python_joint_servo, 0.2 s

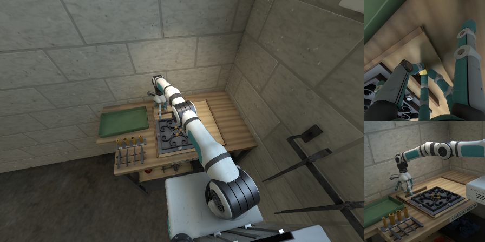R joints -15 84 24 2 76 98, 772 198 43, -7 2 -100, 10 -99 -3, 12, tips 0 -13 147, 103 -33 137, 9 12 146, -9 12 147, -102 -34 138. Torso joints 777. Base. Camera 18 175 854, 59 -11 -80, -18 -98 0
arm.servo_j([-0.256, 1.463, 0.420, 0.041, 1.322, 1.716])
arm.gripper.move(0.012)
arm.move_thumb(0.000, -0.013, 0.147)
arm.move_index(0.103, -0.033, 0.137)
arm.move_middle(0.009, 0.012, 0.146)
arm.move_ring(-0.009, 0.012, 0.147)
arm.move_little(-0.102, -0.034, 0.138)
torso.move(0.777)
base.move(0.000, 0.000, 0.000)

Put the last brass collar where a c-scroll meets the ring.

arm.servo_j([-0.256, 1.416, 0.464, 0.040, 1.325, 1.712])
arm.gripper.move(0.000)
arm.move_thumb(0.000, -0.009, 0.145)
arm.move_index(0.107, -0.034, 0.134)
arm.move_middle(0.007, 0.011, 0.145)
arm.move_ring(-0.006, 0.007, 0.145)
arm.move_little(-0.103, -0.034, 0.137)
